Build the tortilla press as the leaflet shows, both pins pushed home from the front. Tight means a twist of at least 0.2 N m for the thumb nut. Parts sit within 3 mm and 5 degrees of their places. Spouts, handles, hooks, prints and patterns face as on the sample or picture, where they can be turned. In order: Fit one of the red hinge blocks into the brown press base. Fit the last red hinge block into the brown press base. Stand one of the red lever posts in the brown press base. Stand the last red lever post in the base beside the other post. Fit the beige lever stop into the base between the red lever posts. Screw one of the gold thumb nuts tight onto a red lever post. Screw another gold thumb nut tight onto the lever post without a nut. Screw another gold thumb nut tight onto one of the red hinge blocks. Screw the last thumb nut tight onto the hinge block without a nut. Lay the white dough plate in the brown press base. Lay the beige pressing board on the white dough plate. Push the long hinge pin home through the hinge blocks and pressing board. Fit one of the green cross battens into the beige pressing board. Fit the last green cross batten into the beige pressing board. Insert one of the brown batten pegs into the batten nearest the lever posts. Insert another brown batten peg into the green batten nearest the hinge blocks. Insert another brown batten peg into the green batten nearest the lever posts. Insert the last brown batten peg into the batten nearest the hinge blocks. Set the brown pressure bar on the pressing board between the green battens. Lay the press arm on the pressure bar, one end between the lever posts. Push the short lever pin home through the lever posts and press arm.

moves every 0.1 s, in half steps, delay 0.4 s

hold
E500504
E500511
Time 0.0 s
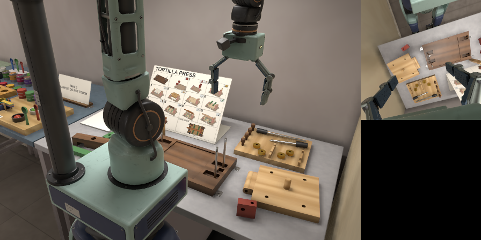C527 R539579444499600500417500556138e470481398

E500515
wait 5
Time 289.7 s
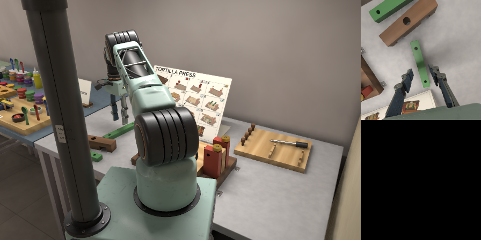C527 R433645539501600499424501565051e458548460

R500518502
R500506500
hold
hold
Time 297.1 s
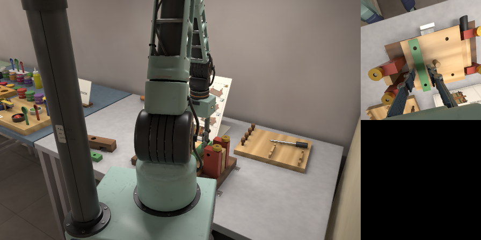C527 R514630470500600500415500553039e497491420

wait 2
R500486500500500500506
R492472502500496500500
R465478508500486500500
R437494513500474500500
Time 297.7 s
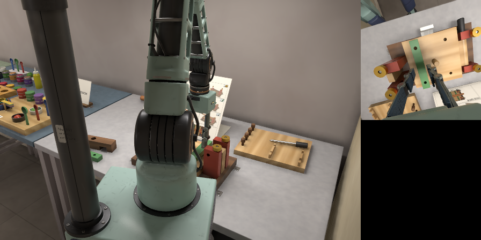C527 R514629470500600500415500553039e497491419

R422504517500466500500
R415508516500462500500
R417510516500464500500
R418510518500464500500
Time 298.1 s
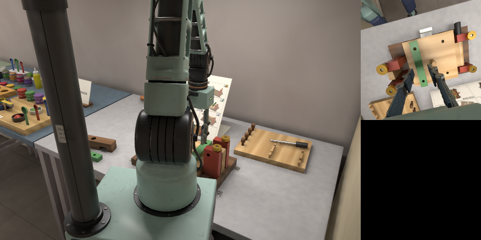C527 R507625472500600500410500544045e494489416

R418508518500464502500
R417508516500464502500
R419508515500466500500
R417510516500464500500
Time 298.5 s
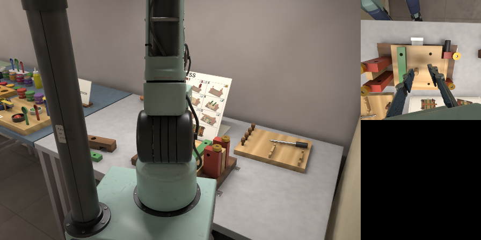C527 R489627476500600500401500517045e489491419

R416510518500464502500
R418510518500464502500
R418508518500464502500
R417508516500464500500
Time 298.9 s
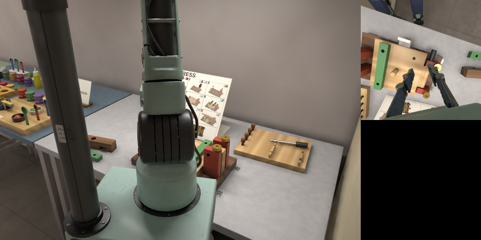C527 R473629479500600499400500493045e483493423

R419510515500466500500
R417510516500464502500
R418510518500464502500
R418508518500464500500
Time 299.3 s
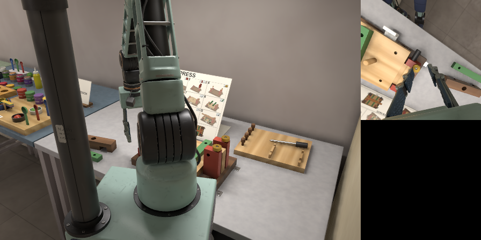C527 R455631483500600499406500466045e477497429

R417508516500464500500
R417510516502464502500
R418510518502464502500
R420510517500464502500
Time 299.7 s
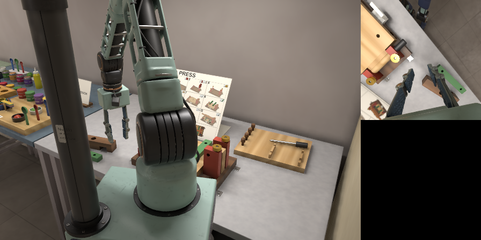C527 R435633487501600499421500439045e470504435

R422514517500466500500
R429518513500470500500
R453526508500480502500
R478530505502490502500
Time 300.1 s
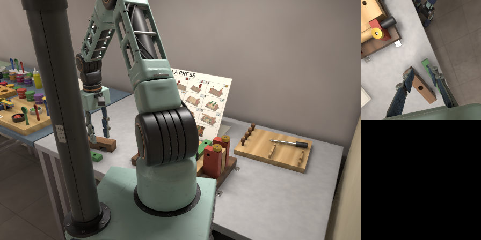C527 R419635490501600499438500422045e462511440

R494518501
R498506500
hold
hold
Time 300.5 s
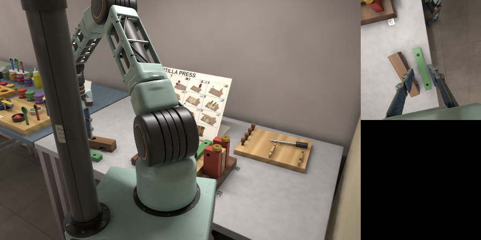C527 R406641493501600499455500411045e456519444

hold
hold
hold
hold
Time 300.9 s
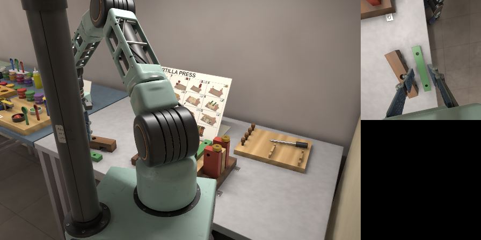C527 R406642493501600500455500411045e456519444

hold
R500516500
R500532500
R498544500
R498546500
R500542500
R500536500
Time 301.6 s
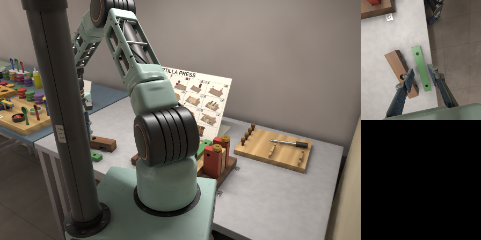C527 R406645493501600500455500411045e455521445

R500520500
hold
hold
R500500500500500500460
